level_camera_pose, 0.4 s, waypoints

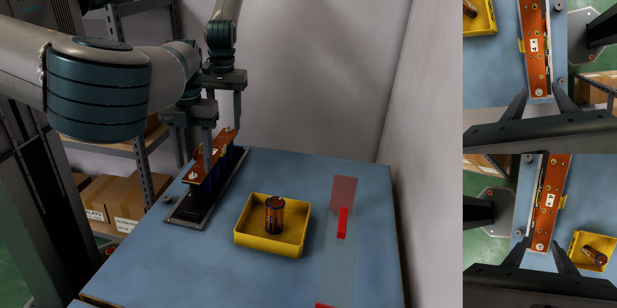R -106 431 673, 0 100 0, 96 0 -28, 62. L -33 429 884, 0 100 0, -96 0 28, 62. Base. Camera 557, -2 52 86, 100 3 0
R474608418500600500596500472062 L492607471500600500404500528062 B500500500

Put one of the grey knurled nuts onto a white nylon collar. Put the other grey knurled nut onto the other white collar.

R459602420500600500589500546062 L479602479500600500411500454062
